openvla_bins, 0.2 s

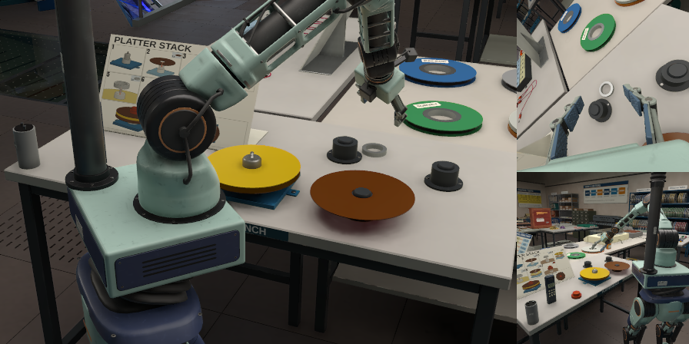R 296 -154 1653, 20 34 92, 72 59 -38, 90. Base. Camera 768, 1 -89 -45

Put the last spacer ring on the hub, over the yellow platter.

136 129 155 103 128 115 166 128 128 128
